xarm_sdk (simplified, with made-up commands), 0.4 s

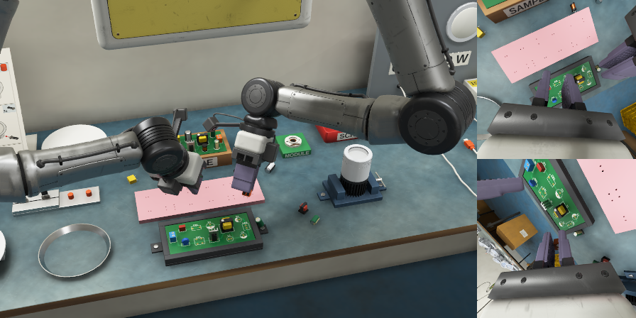R 18 -75 930, -42 35 -83, 72 -42 -55, 11. L 39 30 939, 38 -32 -87, -56 -83 6, 23. Base. Camera -817 129 1703, 75 -17 -64, -23 -97 0
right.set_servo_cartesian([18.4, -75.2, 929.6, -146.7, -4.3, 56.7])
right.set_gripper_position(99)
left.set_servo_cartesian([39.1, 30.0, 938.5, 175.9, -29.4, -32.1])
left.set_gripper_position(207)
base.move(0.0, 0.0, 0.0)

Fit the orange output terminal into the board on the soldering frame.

right.set_servo_cartesian([-22.9, -72.2, 885.6, -160.8, -7.4, 70.6])
right.set_gripper_position(0)
left.set_servo_cartesian([130.0, 38.6, 908.7, 176.9, -13.0, -25.2])
base.move(-0.1, 0.0, 0.0)
